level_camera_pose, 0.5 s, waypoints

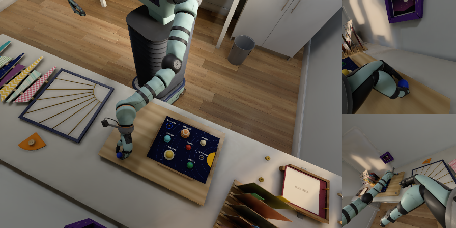R -323 478 743, 93 24 -27, -33 28 -90, 81, tips 13 -10 103, 18 89 104, 3 90 105. L -171 763 162, -47 81 -36, -61 0 80, 13, tips 13 -20 105, 13 -55 105, 6 -37 62. Base. Camera 807, 6 90 43, 100 -7 0
R419620436593524473467528410081t500500500i500500500m500500500 L457691291453581464439500580013t500500500i500500500m500500500 B500500500

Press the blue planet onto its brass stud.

L458689291453580464439500579000t501486497i502513497m500500495
